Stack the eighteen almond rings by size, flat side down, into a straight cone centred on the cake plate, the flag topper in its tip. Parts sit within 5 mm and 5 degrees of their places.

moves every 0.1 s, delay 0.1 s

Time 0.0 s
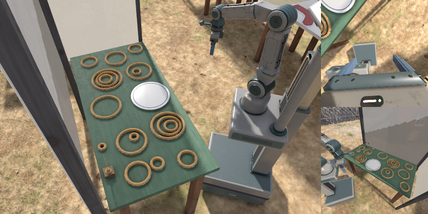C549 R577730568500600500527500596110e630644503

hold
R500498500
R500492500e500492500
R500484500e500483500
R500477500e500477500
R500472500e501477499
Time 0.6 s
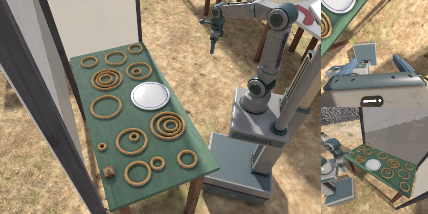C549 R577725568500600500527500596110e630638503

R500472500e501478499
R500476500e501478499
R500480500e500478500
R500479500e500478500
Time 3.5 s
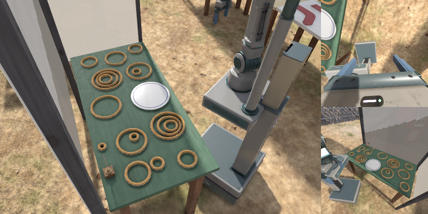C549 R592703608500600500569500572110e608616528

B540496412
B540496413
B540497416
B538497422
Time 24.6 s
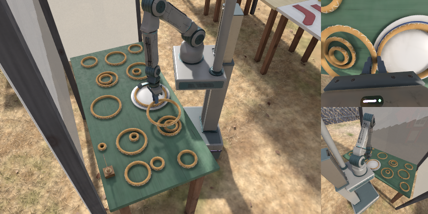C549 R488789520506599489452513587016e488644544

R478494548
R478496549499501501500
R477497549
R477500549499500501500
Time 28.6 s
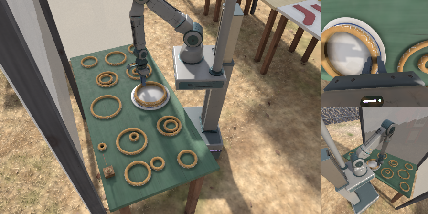C549 R469797562503599483451516586016e472652585

hold
R500501500
R500500500500500500511
R500500500
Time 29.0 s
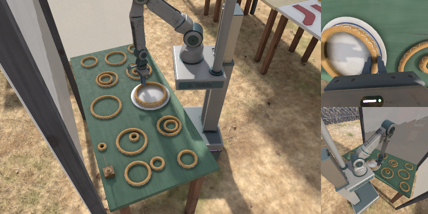C549 R469798562504599483451516586016e472653585

hold
hold
hold
hold
R498490498
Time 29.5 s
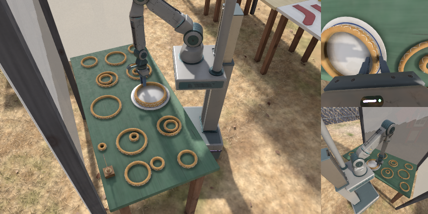C549 R469798562504599483451516586027e472653585

R495481493
R486478481501501501500
R477482469503502501500e508489483
R468484459505503501500e504494472
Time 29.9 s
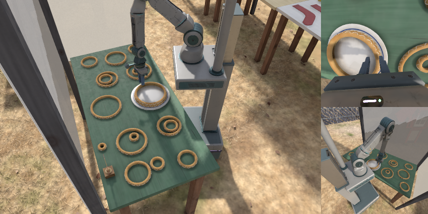C549 R464790555502599485452514587027e476647583

R466486456505503502500e502498467
R465489453505503502500e500502463
R464492453506503502500e497507463
R464495453506503502500
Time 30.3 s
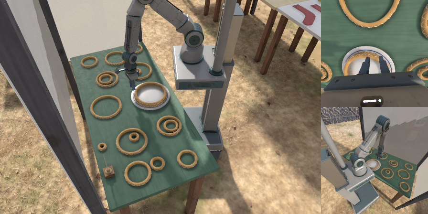C549 R450786537500600493456506590027e476648569

R464498453506503502500
R464501453506503502500
R464504453506503502500
R464508454506503502500
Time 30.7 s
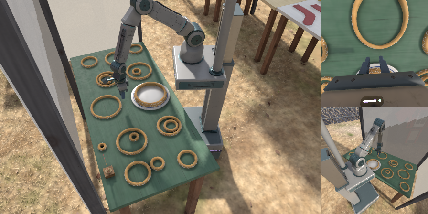C549 R435786517497600502460497591027e473656554

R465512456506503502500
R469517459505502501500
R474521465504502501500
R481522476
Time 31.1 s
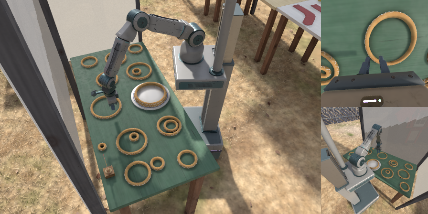C549 R422792501496599510463490592027e469673540

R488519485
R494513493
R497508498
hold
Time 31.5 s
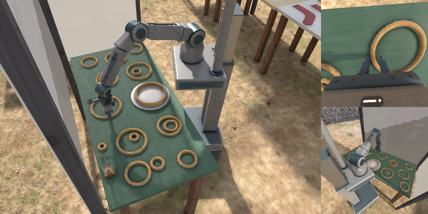C549 R419798497496599510463489592027e467680537

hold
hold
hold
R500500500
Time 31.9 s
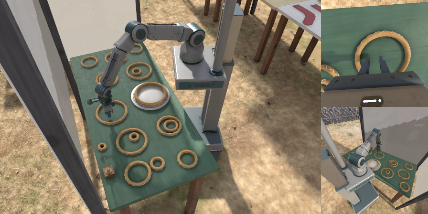C549 R418798497496599510463489592027e467680537

R503496497
R508489492
R511490489
R512500489501500500500
R509509492
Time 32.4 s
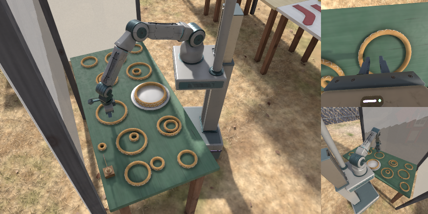C549 R422795494495599510463489592027e469678534

R504509495
hold
R500501500
hold
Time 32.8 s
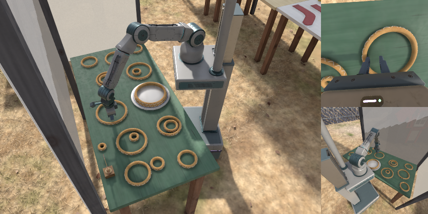C549 R423798492496599511463488592027e469680533

hold
R503495498
R506490494
R511491488
R514497485499500500500
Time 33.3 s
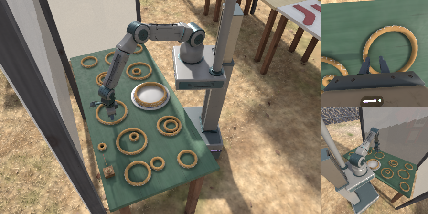C549 R425796490496599511463488592027e471678532

R512505487
R507508492
R503508497
R501505499
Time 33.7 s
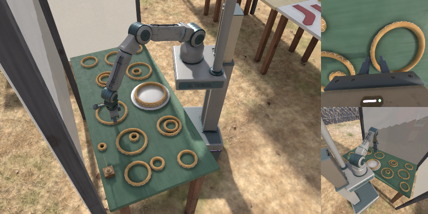C549 R429798486496599510463489592027e472679529

hold
hold
hold
R500505500
R501510500501500499500
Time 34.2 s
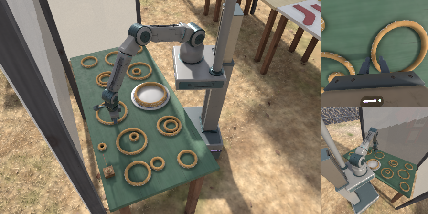C549 R429799485496599510463489592027e472680529

R501514500
R500514500
R500511500
R500507500
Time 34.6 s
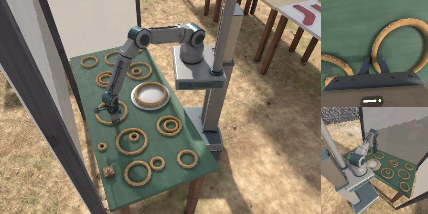C549 R429804485497599511463488592027e471684527

hold
hold
hold
R500502500
R500501500500500500496
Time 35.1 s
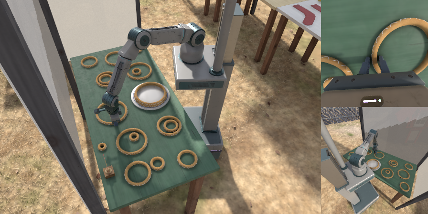C549 R429805485496599511463489592027e471684527

hold
R500501501500500500496
hold
R500500500500500500496
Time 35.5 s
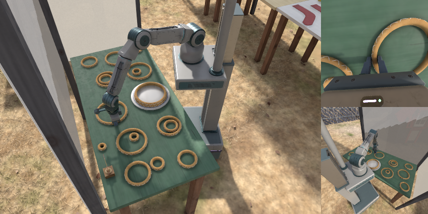C549 R429805485496599510463489592019e471684527

hold
R500500500500500500496
hold
R500499500
R500496500
R500490500
